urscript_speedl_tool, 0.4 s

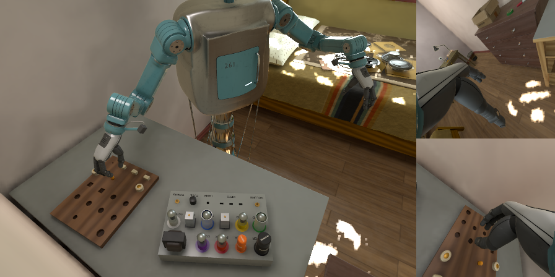R -336 628 509, 0 100 0, -64 0 -77, 29, tips 15 25 124, 24 69 125, 7 69 125. L 614 611 851, 0 100 0, -47 0 88, 96, tips 15 12 123, 21 -106 124, 4 -106 125. Base. Camera 816, -2 70 72, 100 3 0

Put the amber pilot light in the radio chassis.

speedl(in_tool([-0.217, -0.024, 0.144, 0.01, 0.00, -0.05]), a=5) # right
rq_move(177) # right
set_thumb([0.000, 0.000, 0.000]) # right
set_index([0.000, 0.000, 0.000]) # right
set_middle([0.000, 0.000, 0.000]) # right
speedl(in_tool([0.000, 0.000, 0.000, 0.00, 0.00, 0.00]), a=5) # left
rq_move(0) # left
set_thumb([0.000, 0.000, 0.000]) # left
set_index([0.000, 0.000, 0.000]) # left
set_middle([0.000, 0.000, 0.000]) # left
set_base([0.000, 0.000, 0.000])
